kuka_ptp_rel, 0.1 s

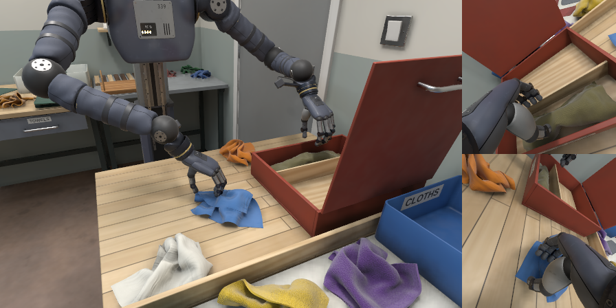R joints 59 20 -95 77 71 -33 -13, 504 26 827, 0 -2 -100, 32 95 -2, 44, tips 15 18 124, 21 76 125, 4 76 125, -13 77 122, -28 79 109. L joints 4 53 -11 106 37 -61 27, 505 394 927, 0 0 -100, -100 -8 0, 50, tips 15 -14 124, 21 -79 125, 4 -79 125, -13 -79 122, -27 -82 110. Torso joints 809. Base. Camera 1165 -195 1304, -81 37 -46, 41 91 1

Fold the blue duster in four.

R: PTP_REL {A1 -0.89, A2 -0.20, A3 0.47, A4 0.82, A5 -4.55, A6 -0.47, A7 4.74}
L: PTP_REL {A1 0.05, A2 -0.06, A3 -0.06, A4 -0.07, A5 -0.04, A6 0.01, A7 -0.02}
L: GRIP(50.0)
